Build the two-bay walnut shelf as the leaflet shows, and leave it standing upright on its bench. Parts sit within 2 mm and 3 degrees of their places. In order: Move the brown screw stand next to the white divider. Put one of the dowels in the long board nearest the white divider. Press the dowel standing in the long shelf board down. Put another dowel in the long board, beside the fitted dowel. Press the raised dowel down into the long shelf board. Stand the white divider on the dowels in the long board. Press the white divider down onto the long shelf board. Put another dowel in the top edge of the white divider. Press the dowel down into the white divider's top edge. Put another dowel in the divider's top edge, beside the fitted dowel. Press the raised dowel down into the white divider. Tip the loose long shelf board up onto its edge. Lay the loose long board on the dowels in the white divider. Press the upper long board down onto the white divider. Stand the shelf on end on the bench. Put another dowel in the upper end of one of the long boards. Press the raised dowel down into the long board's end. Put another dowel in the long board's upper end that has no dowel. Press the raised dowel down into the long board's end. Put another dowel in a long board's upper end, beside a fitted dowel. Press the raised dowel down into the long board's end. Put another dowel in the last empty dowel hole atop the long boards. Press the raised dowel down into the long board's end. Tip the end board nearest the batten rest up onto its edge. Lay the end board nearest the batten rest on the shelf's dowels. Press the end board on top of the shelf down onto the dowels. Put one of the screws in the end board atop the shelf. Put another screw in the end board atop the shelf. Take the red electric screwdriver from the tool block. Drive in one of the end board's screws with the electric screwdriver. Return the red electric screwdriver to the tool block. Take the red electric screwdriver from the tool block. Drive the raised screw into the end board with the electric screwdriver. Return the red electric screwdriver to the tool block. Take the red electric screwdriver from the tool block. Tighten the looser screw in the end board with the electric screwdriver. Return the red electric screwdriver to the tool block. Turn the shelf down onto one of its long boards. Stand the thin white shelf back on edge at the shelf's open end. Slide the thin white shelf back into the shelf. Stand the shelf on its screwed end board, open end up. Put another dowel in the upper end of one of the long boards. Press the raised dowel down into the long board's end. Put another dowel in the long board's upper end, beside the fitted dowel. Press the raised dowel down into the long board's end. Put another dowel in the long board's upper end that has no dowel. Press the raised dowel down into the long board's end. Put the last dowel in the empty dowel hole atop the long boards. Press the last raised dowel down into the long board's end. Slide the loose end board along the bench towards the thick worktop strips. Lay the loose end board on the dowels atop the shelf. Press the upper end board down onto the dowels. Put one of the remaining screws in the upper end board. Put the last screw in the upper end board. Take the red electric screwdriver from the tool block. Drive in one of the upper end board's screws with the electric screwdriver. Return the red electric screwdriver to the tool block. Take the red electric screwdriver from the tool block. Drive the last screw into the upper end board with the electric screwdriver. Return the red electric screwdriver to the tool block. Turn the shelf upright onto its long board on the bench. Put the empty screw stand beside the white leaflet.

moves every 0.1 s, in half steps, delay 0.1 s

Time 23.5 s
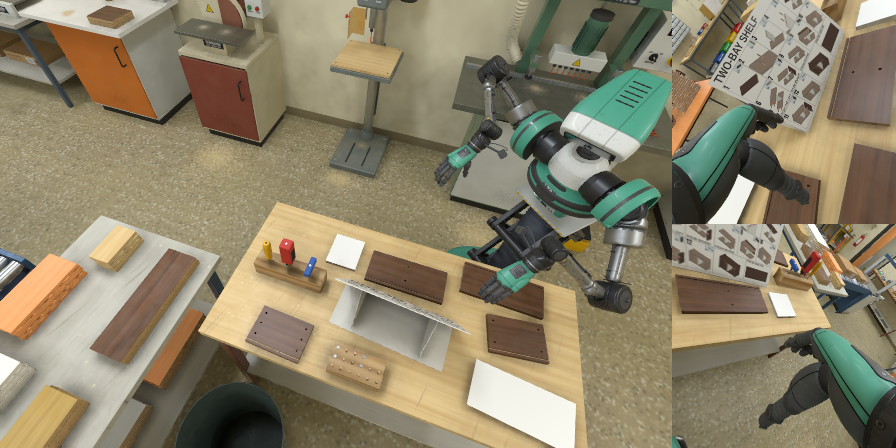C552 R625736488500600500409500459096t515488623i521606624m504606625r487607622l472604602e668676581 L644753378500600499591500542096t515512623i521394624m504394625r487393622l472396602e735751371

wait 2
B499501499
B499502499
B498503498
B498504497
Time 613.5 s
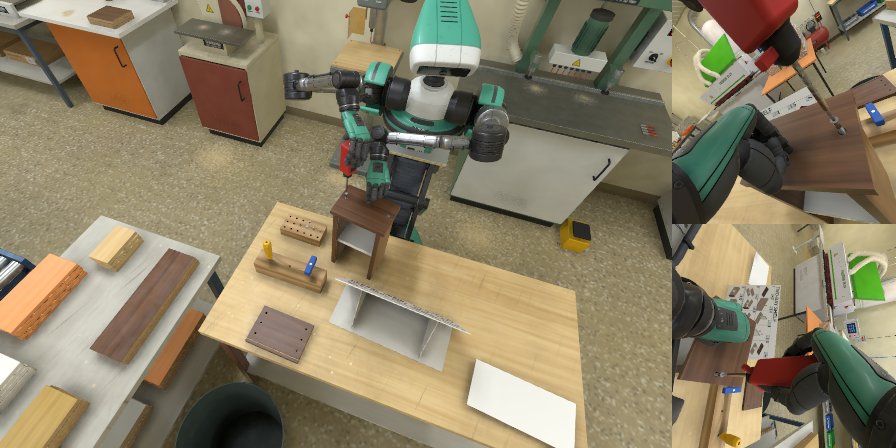C552 R519675445469591473565500424035t512523624i517572625m504573626r485566623l473566609e472671533 L538717440495594467507534594000t521456580i517450625m506456575r490460566l478461560e620662450

hold
hold
R494514487
hold
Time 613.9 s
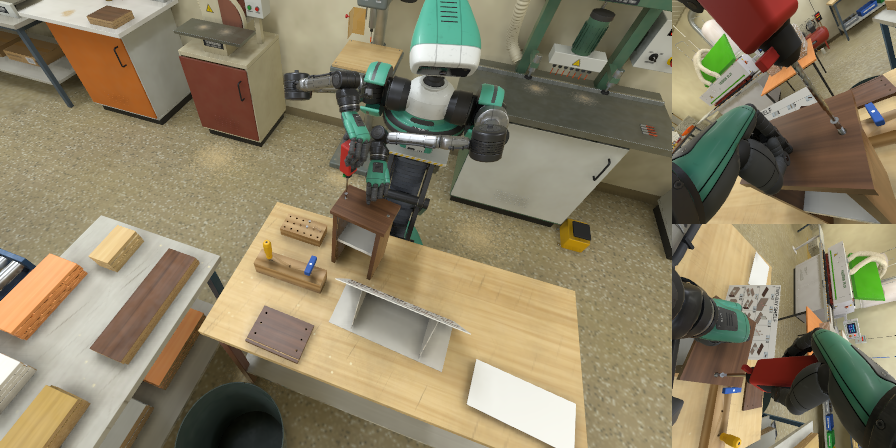C552 R519675445469591473565500424035t512522624i517572625m504573626r485566623l473566609e472671533 L538717440495594467507534594000t521456580i517450625m506456575r490460566l478461560e620662450

hold
hold
R494514487t514552472m500479493
hold
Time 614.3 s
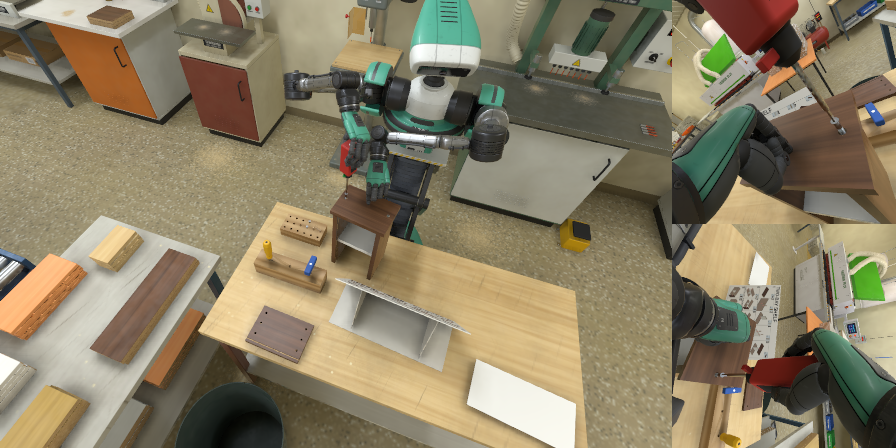C552 R519675445470591473566500424035t512522624i517572625m504573626r485566623l473566609e472671533 L538717440495594467507534594000t521456580i517450625m506456575r490460566l478461560e620662450

hold
R492514485
hold
R494514487
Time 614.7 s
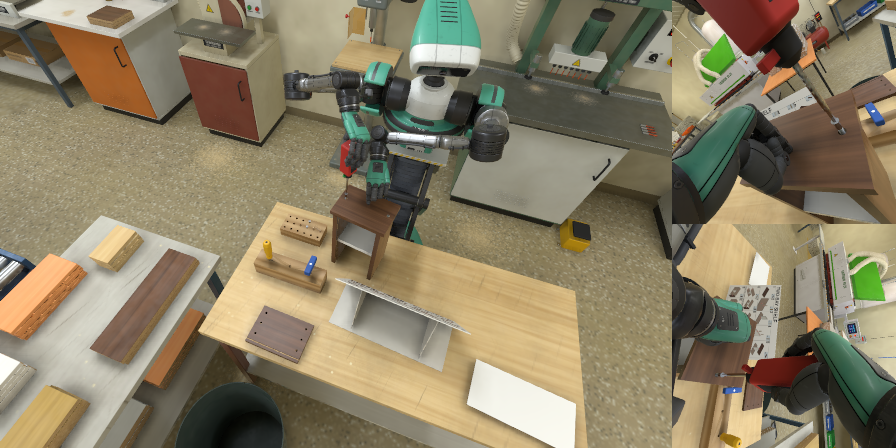C552 R519675445469591473566500425035t512522624i517572625m503573626r485566623l473566609e472671533 L538717440495594467507534594000t521456580i517450625m506456575r490460566l478461560e620662450

R494514487
hold
hold
R494514485
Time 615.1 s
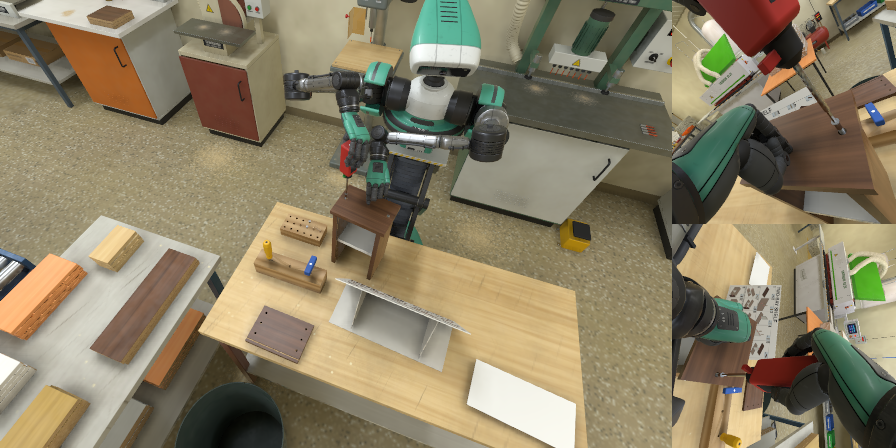C552 R519675445470591473566500425035t512522624i517572625m503573626r485566623l473566609e472671533 L538717440495594467507534594000t521456580i517450625m506456575r490460566l478461560e620662450

hold
R494514487
hold
hold
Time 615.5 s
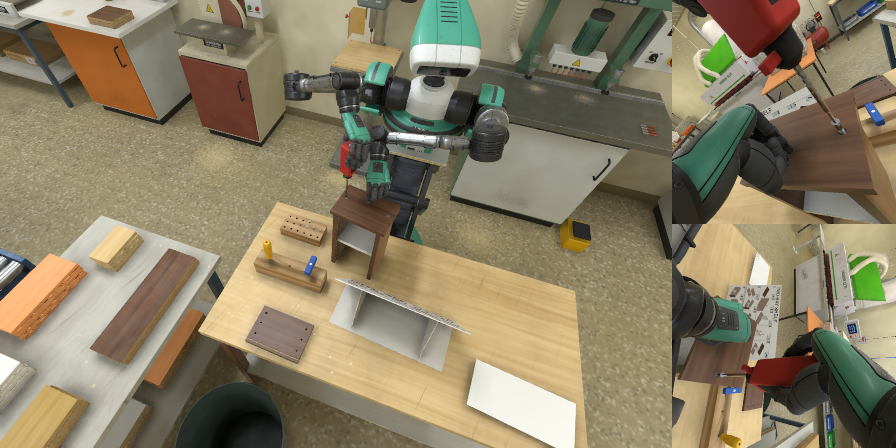C552 R519676445470591473566500425035t512522624i517572625m503573626r485566623l473566609e472671533 L538717440495594467507534594000t521456580i517450625m506456575r490460566l478461560e620662450

hold
R492514487
hold
R494514487
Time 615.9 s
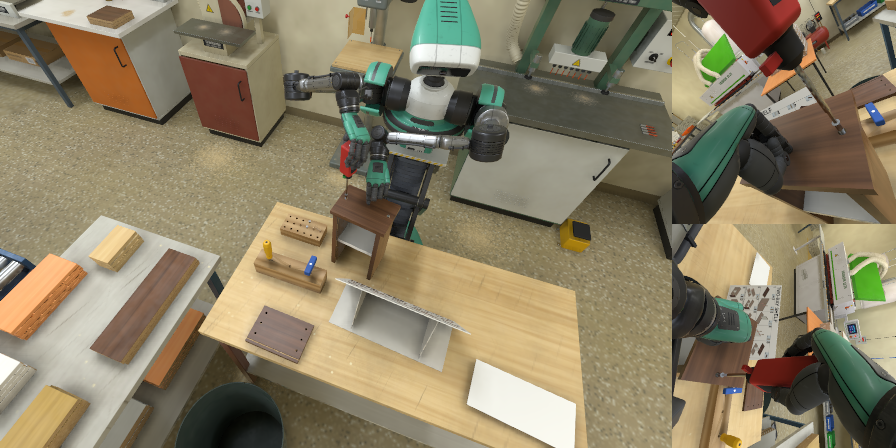C552 R519676445470591473566500425035t512522624i517572625m503573626r485566623l473566609e472671533 L538717440495594467507534594000t521456580i517450625m506456575r490460566l478461560e620662450

Rt515552472m500480493r501498499
hold
hold
R492514487
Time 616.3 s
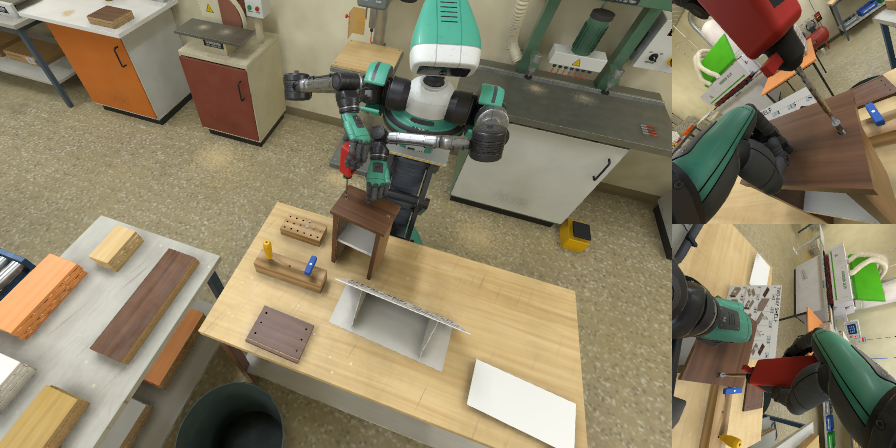C552 R519676445470591473566500425035t512522624i517572625m502573626r485566623l473566609e472671533 L538717440495594467507534594000t521456580i517450625m506456575r490460566l478461560e620662450

hold
hold
R494514487
hold
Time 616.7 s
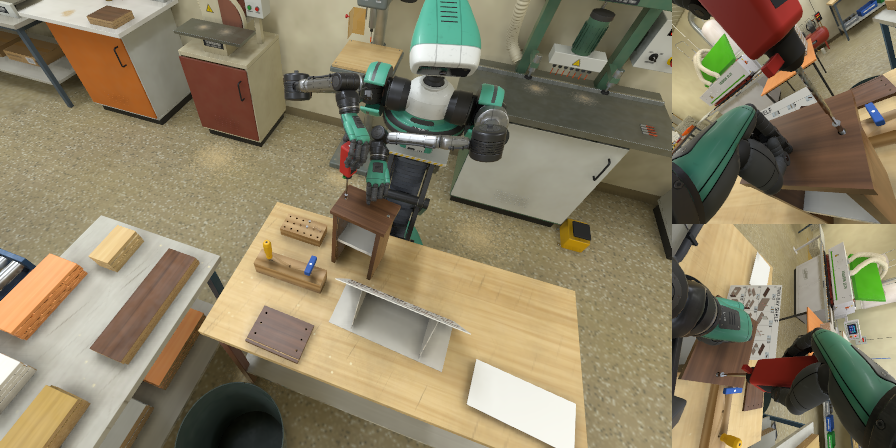C552 R519676445470591473566500425035t512522624i517572625m502573626r485566622l473566609e472671533 L538717440495594467507534594000t521456580i517450625m506456575r490460566l478461560e620662450

hold
hold
hold
hold
